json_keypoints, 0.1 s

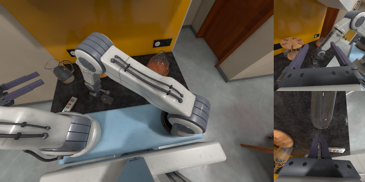R 591 235 905, 17 23 -96, -86 51 -3, 7. L 492 324 1294, 60 -79 -16, -72 -61 32, 80. Camera 222 -10 1611, 45 -7 -89, -16 -99 0
{"right": {"points": [571.1, 207.8, 1019.8, 602.7, 228.0, 905.0, 579.6, 241.8, 904.3]}, "left": {"points": [420.6, 418.9, 1312.5, 456.0, 293.9, 1309.4, 528.3, 355.0, 1277.6]}}

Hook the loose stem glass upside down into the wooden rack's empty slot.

{"right": {"points": [584.7, 182.6, 1024.5, 628.4, 221.1, 919.2, 611.5, 231.8, 918.0]}, "left": {"points": [420.5, 418.7, 1312.7, 455.8, 293.6, 1309.6, 528.2, 354.8, 1277.7]}}
